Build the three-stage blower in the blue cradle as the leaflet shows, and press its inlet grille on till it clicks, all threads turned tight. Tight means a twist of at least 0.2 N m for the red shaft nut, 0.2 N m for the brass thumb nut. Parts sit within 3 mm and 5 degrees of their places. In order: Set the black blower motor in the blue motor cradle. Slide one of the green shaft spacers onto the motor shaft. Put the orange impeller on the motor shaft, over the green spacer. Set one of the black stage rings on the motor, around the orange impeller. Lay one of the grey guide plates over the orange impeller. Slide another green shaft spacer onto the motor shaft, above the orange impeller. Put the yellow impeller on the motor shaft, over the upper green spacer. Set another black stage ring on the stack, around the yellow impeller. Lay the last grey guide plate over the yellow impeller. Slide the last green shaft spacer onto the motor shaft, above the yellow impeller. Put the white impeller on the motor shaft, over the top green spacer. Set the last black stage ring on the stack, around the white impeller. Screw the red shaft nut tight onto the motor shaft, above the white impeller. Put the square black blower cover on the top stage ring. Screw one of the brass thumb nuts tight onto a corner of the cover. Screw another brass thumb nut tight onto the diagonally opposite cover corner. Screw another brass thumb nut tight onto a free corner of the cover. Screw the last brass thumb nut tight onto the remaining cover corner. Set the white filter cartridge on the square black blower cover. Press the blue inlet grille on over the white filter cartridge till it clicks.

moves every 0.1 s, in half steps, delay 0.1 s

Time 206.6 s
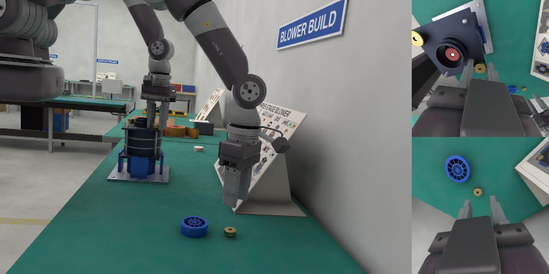C511 R523564405500600500554500584043e473458410 L467543485500600500596500473031e423432493

Re500504500 L496498501500384500500e506496498
L497498500499380498500
L498498501499382498500
L497500502500390500500
L498498501500432500500
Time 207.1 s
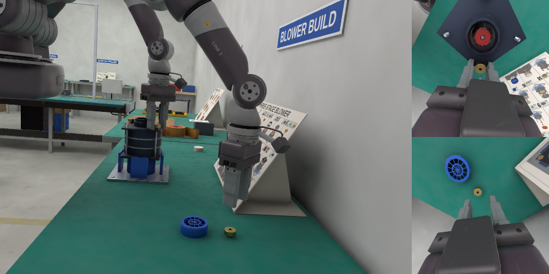C511 R523564405500600500554500584043e473459410 L467543485500600500566500575031e423431493

L497498500500476500500
hold
hold
hold
hold
L497498502500550500469
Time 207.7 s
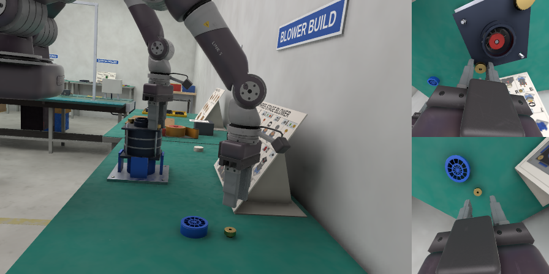C511 R523564405500600500554500584043e473458410 L467543485500600500541500591031e423431493

L497498502500600500500
L498498501500618500500
L497498500502616499500
L497498500500618500500
L497498500500618500500
